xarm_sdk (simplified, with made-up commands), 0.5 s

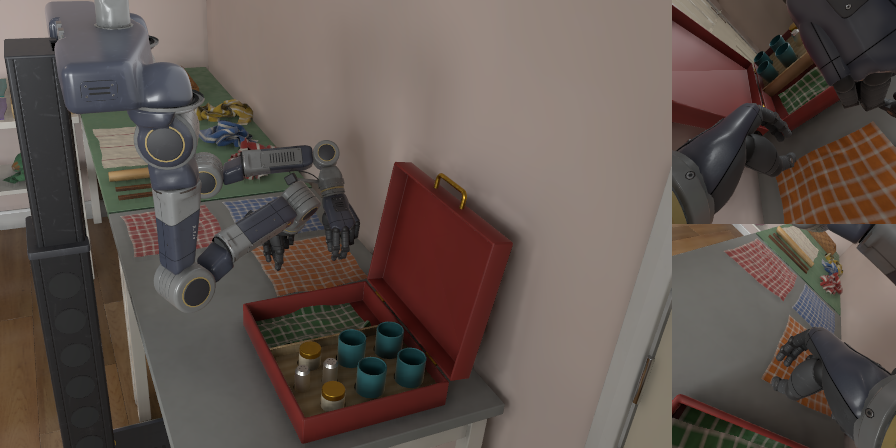R 349 -10 108, 0 -1 -100, 0 100 -1, 25, tips 15 27 124, 24 67 125, 6 66 126, -10 40 66, -21 39 60. L 502 -10 107, 0 -1 -100, 0 100 -1, 25, tips 15 -27 124, 23 -67 125, 6 -67 125, -10 -41 66, -21 -39 60. Base. Camera -106 -1327 952, 37 80 -47, 92 -39 5
right.set_servo_cartesian([349.2, -9.8, 107.7, -179.6, 0.0, -179.8])
right.set_gripper_position(219)
right.move_thumb(15.1, 26.9, 124.5)
right.move_index(23.9, 67.1, 125.4)
right.move_middle(5.9, 66.3, 125.8)
right.move_ring(-9.7, 40.1, 65.6)
right.move_little(-21.3, 38.7, 59.5)
left.set_servo_cartesian([501.9, -10.2, 107.2, -179.6, 0.0, -179.8])
left.set_gripper_position(222)
left.move_thumb(14.7, -26.9, 124.2)
left.move_index(23.4, -66.8, 125.2)
left.move_middle(6.4, -67.2, 125.1)
left.move_ring(-9.8, -40.6, 65.5)
left.move_little(-21.0, -38.9, 59.7)
base.move(0.0, 0.0, 0.0)

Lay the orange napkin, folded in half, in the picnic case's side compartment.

right.set_servo_cartesian([347.7, -15.9, 108.4, -180.0, 0.1, -179.9])
right.set_gripper_position(222)
right.move_thumb(15.3, 26.6, 124.5)
right.move_index(23.7, 66.9, 125.7)
right.move_middle(5.8, 66.4, 125.8)
right.move_ring(-9.7, 40.1, 65.8)
right.move_little(-21.2, 38.8, 59.7)
left.set_servo_cartesian([500.4, -16.6, 108.0, -180.0, 0.1, -179.8])
left.set_gripper_position(226)
left.move_thumb(14.6, -26.8, 124.2)
left.move_index(23.3, -66.7, 125.2)
left.move_middle(6.4, -66.6, 125.2)
left.move_ring(-9.8, -40.8, 65.3)
left.move_little(-20.7, -38.8, 59.6)
base.move(4.9, 21.7, 0.0)
